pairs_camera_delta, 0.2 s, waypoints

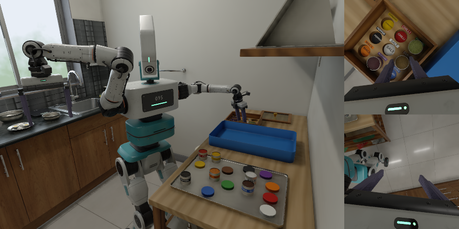R -477 14 804, 3 95 32, -79 22 -57, 128. L 530 47 1542, 30 87 39, 35 28 -89, 56. Base. Camera 614, -3 -95 -32

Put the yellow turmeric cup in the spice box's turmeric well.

R: position x=-1 y=+1 z=+0 | L: position x=-22 y=-43 z=-57 rotation rx=-0.1 ry=+0.6 rz=+0.1 grip=+6 | base forward=+0 left=+0 turn_left=+0.0
